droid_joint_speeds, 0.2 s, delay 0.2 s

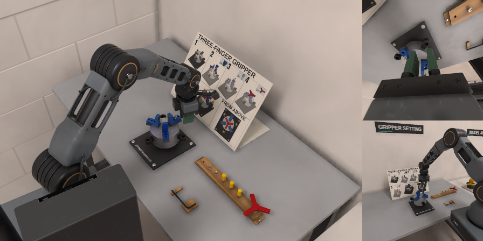R joints 71 39 93 0 47 30, 221 -474 161, 1 -1 -100, -98 20 -1, 22. Torso joints 564. Base. Camera -637 24 1162, 61 -34 -72, -49 -87 -1

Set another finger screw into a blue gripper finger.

[0.49, 0.16, 0.06, 0.01, -0.16, 0.73, 0.77, 0.000, 0.000, 0.000, 0.00]
